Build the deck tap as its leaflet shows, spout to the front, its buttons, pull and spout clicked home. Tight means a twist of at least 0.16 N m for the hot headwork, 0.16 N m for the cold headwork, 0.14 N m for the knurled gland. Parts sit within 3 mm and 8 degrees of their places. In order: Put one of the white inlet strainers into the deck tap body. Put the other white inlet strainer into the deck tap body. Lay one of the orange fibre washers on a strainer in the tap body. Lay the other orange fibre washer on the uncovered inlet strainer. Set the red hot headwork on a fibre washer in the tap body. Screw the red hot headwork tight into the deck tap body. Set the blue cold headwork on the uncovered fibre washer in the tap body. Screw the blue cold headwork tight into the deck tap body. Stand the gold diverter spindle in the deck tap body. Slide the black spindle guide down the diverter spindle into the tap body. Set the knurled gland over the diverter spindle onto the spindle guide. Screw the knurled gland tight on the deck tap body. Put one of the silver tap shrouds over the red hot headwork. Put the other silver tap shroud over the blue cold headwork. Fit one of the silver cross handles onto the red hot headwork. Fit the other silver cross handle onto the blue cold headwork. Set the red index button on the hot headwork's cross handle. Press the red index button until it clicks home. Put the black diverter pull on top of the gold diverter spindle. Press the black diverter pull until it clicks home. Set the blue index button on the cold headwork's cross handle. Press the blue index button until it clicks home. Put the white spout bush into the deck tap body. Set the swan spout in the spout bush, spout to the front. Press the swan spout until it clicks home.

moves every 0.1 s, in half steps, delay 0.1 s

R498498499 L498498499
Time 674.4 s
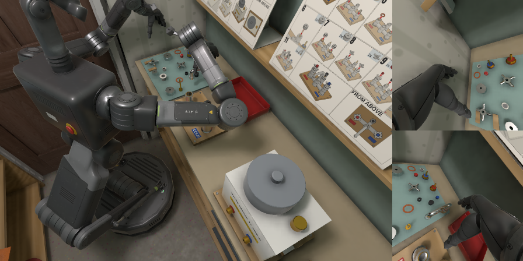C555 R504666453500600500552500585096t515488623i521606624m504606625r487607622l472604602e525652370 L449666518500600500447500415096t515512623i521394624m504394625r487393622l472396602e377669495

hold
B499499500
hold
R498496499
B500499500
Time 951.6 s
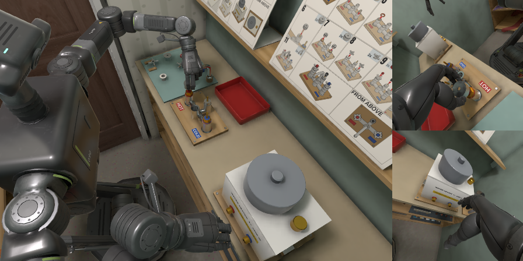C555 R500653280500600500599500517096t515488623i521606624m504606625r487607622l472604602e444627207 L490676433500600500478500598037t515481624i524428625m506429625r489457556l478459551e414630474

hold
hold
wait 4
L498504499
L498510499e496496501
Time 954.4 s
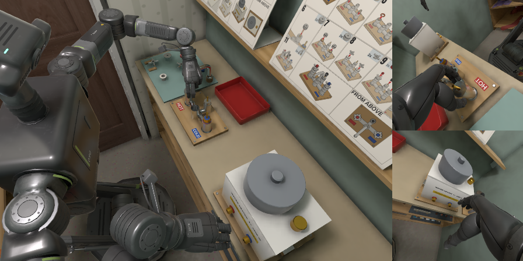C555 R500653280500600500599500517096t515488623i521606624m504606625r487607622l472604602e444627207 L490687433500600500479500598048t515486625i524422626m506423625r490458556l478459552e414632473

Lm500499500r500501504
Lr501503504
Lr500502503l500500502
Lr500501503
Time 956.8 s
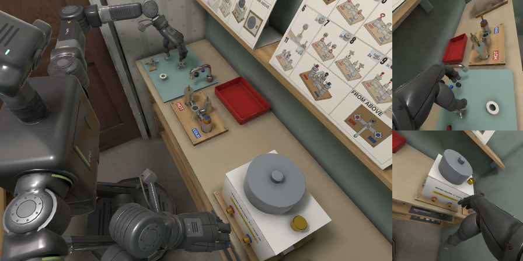C555 R500652280500600500599500517096t515488623i521606624m504606625r487607622l472604602e444627207 L472675479500600500408500540053t515487625i524419626m506419625r490460566l479461560e377627473

L483510553500462500500
L483510553500462500500
L481512556502462499500
L478514559502462499500
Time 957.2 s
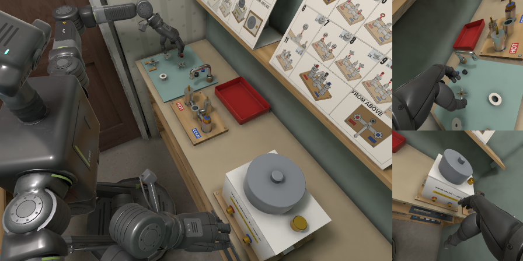C555 R500652280500600500599500517096t515488623i521606624m504606625r487607622l472604602e444627207 L468678490500600499401500514053t515487625i524419626m506419625r490460566l479461560e372627472

L477516561501462502500
L477520563501462502500
L477526568500462500500
L476534572502462499500
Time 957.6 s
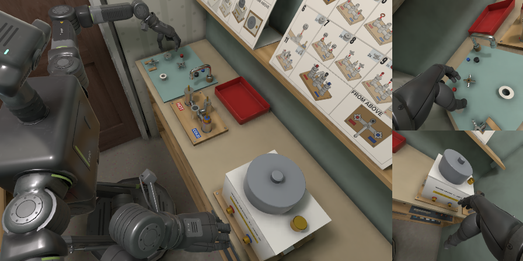C555 R499652280500600500599500517096t515488623i521606624m504606625r487607622l472604602e444627207 L463682503500600500401500487053t515487625i524419626m506419625r490460566l479461560e369626471

L475542568502468499500
L479546556500480500500
L487544539500490500500
L496536520
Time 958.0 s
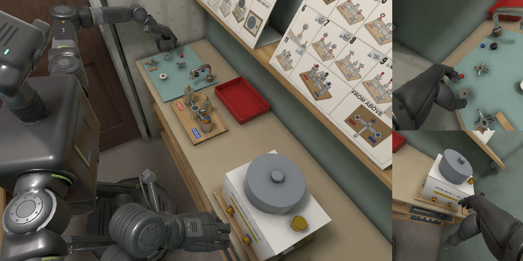C555 R499652281500600500599500517096t515488623i521606624m504606625r487607622l472604602e444627207 L457692517500600499405500468053t515487625i524419626m506419625r490460566l479461560e370626471

L500524506
hold
L499502498
hold
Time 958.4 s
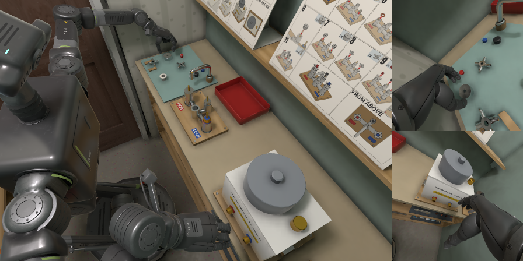C555 R500652280500600500599500517096t515488623i521606624m504606625r487607622l472604602e444627207 L457695518501600500405500468053t515487625i524419626m506419625r490460566l479461560e371626472

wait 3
L504496499
hold
L503498497
hold
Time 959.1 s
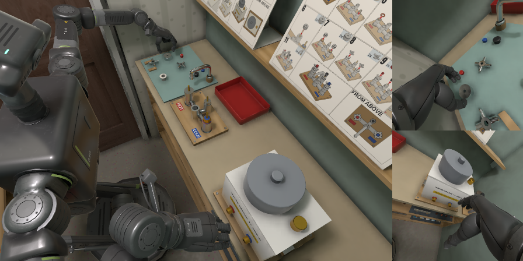C555 R500652280500600500599500517096t515488623i521606624m504606625r487607622l472604602e444627207 L457695518500600500405500468053t515487625i524419626m506419625r490460566l479461560e371626472

hold
hold
L502512499
L502528499
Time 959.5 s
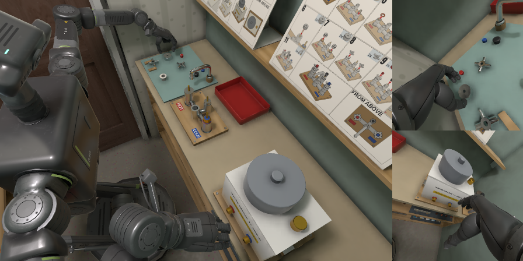C555 R499652280500600500599500517096t515488623i521606624m504606625r487607622l472604602e444627207 L457695518501600500405500468053t515487625i524419626m506419625r490460566l479461560e371626472

L502536499
L502534499t500497500i500503500m500503500
L500526500t500494500i500505500m500505500
L500518500i500505500m500505500
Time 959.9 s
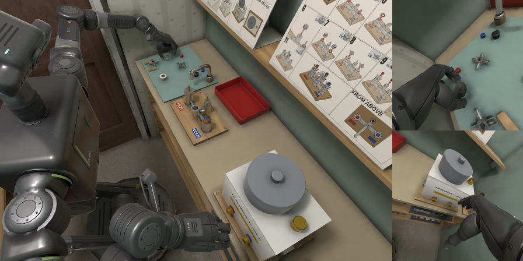C555 R500652281500600500599500517096t515488623i521606624m504606625r487607622l472604602e444627207 L457703518500600500405500468050t515486625i524421626m506421625r490460566l479461560e373627472

Lt500496500i500506500m500505500
Lt500496500i500506500m500505500
Lt500496500i500506500m500505500
Lt500501500i500501500m500502500
